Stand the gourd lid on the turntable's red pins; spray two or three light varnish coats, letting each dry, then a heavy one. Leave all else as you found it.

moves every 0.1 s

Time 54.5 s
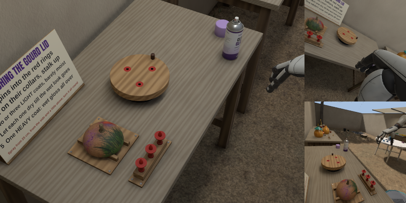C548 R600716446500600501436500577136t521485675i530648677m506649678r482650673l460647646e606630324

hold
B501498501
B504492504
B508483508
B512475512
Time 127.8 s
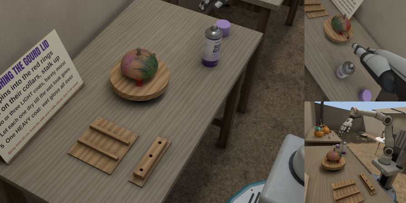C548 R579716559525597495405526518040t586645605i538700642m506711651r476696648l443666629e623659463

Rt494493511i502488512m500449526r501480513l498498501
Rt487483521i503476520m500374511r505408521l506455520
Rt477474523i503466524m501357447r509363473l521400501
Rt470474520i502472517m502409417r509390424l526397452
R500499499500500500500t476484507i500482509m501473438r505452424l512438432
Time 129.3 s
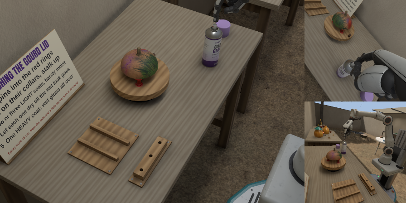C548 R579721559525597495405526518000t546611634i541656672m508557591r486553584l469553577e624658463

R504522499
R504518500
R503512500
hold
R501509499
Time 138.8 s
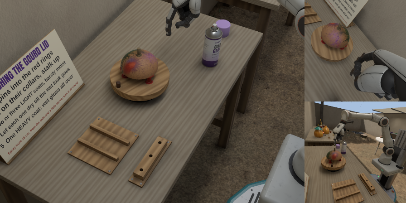C548 R539731553525597496405525518000t546611634i541657672m508557591r486553584l469553577e609664469

R549473502
R548473501
R548474501
R549476502
R549485506
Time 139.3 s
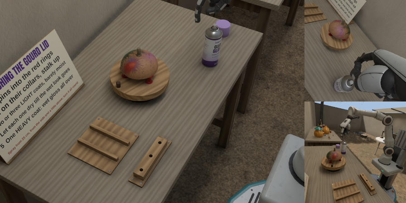C548 R564717555524597496405525518000t546611634i541657672m508557591r486553584l469553577e620659463

R546496509
R537504509
R526507506
R513505503
hold
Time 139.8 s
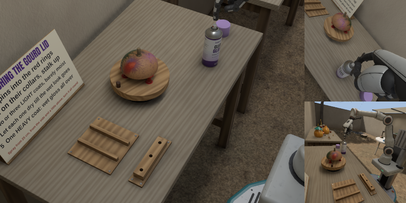C548 R579719559525597495405526518000t546611634i541657672m508557591r486553584l469553577e624658462

hold
hold
R500504499
R501509499
R503517499
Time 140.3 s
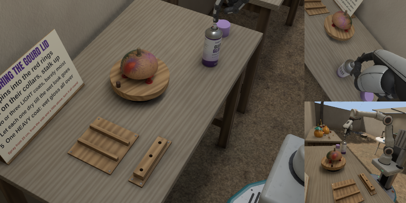C548 R579722559526596495405526518000t546611634i541657672m508557591r486553584l469553577e624658463

R505522499
R504516500
Ri500499501
R501510499
Ri499498501
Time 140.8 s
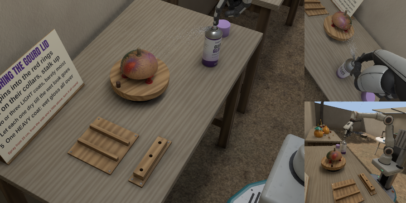C548 R580725559521598496404521518000t546611634i541657672m508557591r486553584l469553577e625658461

hold
R500506500
R498496499
R496484498i499498501
R492480493
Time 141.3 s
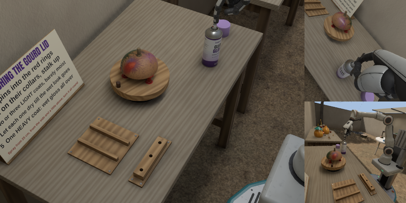C548 R579721558524597495405524518000t546611634i540655673m508557591r486553584l469553577e624658462

R488479486i500501500
R480488474
R472497463
R468506457
R469511456
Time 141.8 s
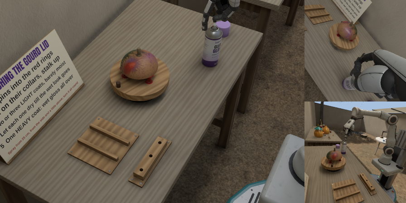C548 R565719541526596496405527518000t546611634i541656672m508557591r486553584l469553577e624655452

R470515457
R471517457
R471518458
R470519458
R471518458
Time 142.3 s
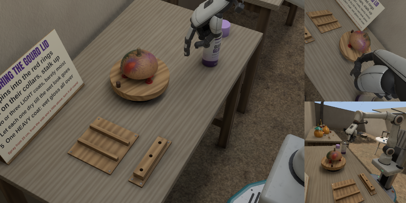C548 R549729519527596496405527518000t546611634i541656672m508557591r486553584l469553577e627654441

R471519460
R468523465
R466527476
R467530488
R473529498
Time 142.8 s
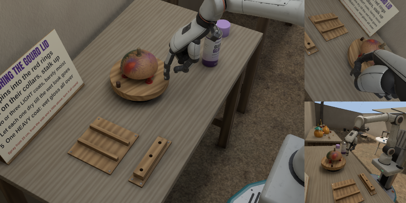C548 R531743505527596495405527517000t546611634i541656672m508557591r486553584l469553577e624654441

R484526504
R494523507
R505516515
R511509524
R513504537
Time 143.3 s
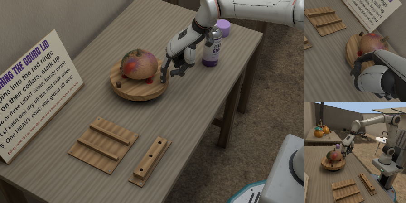C548 R531752513525597495405526517000t546611634i541656672m508557591r486553584l469553577e619655446

R511502547
R501501552
R490501553
R477501548i500499500
R469499541
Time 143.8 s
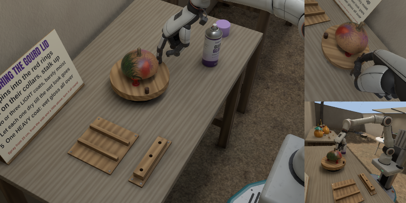C548 R525752539525597494405526517000t546611634i541657672m508557591r486553584l469553577e608661463

R469489538i499498500
R476476535
R492463530i500501500
R510458525
R529463515
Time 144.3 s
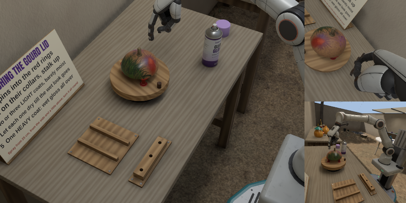C548 R521737556526597495405526517000t546611634i541657672m508557591r486553584l469553577e599671476

R543471505i500499500
R549475500
R550476498
R551477498
R551477498
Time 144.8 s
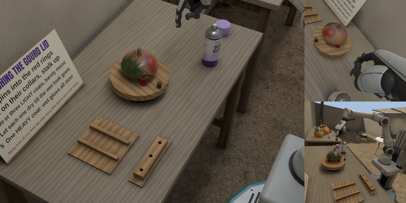C548 R547724556525597496405525518000t546611634i541656672m508557591r486553584l469553577e612663469

R551477499
R551479499
R552488502
R550497505
R539505505
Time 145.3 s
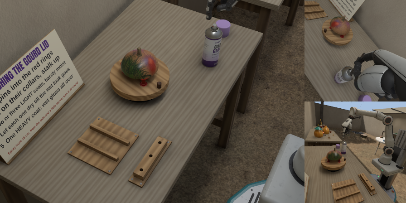C548 R574717558525597496405525518000t546611634i541656672m508557591r486553584l469553577e622659463

R526506504
R513505502
hold
R500500499
hold
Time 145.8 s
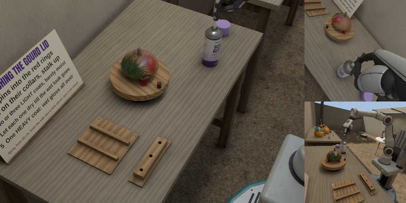C548 R579719559526597495405526518000t546611634i541656672m508557591r486553584l469553577e624658463

R501500499
R501504499
R501509500
R503517500
R504523499
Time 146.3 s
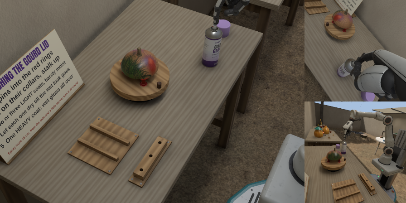C548 R579724559525597495405526518000t546611634i541656672m508557591r486553584l469553577e624658463

R504516499
hold
hold
hold
Ri500499501
